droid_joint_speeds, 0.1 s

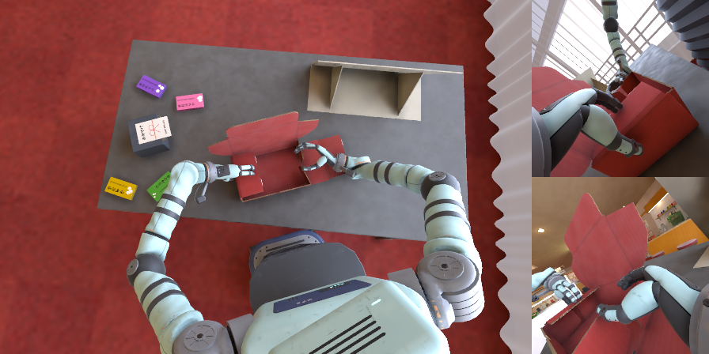R joints 41 42 -90 65 30 61 74, 438 -107 852, -10 99 -13, 98 12 18, 49, tips 26 14 104, 18 75 105, 7 76 105. L joints 37 38 -47 75 129 -67 -64, 443 101 858, -1 -36 -93, 3 93 -36, 67, tips 12 0 105, 18 -78 105, 3 -80 105. Torso joints 332. Base. Camera 199 66 1886, 21 -4 -98, -27 -96 -2

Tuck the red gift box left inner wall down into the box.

[0.10, 0.01, -0.09, -0.06, -0.17, 0.00, -0.01, 0.27, 0.000, 0.000, 0.000, 0.000, 0.000, 0.000, 0.000, 0.000, 0.000, 0.00, 0.00, 0.00, 0.00, 0.00, 0.00, 0.00, 0.19, 0.000, 0.000, 0.000, 0.000, 0.000, 0.000, 0.000, 0.000, 0.000, 0.000, 0.000, 0.000, 0.00]
